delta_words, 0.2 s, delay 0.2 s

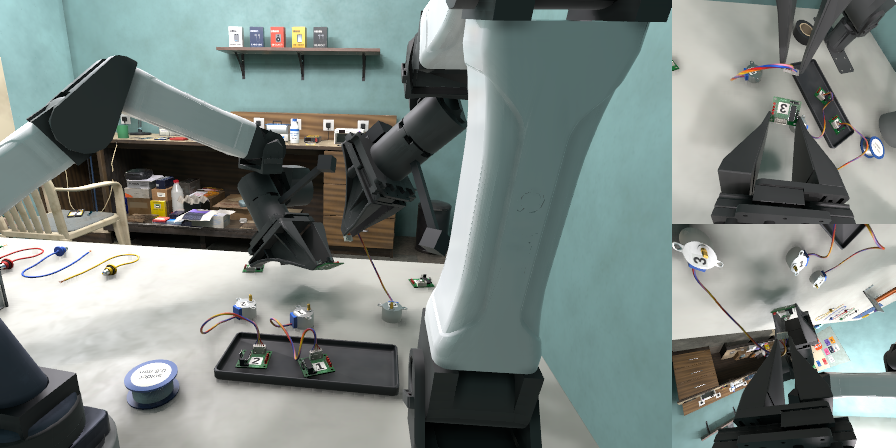R 25 164 526, -62 67 41, -72 -26 -64, 13. L -18 218 541, 48 62 -63, -66 -22 -72, 34. Camera 1092, 1 29 96, 100 -2 0

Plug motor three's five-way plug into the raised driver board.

R left 14 down 6 away 2 tipaway 2 ccw 4 tipright 1 close 10 L right 0 tipaway 0 close 10
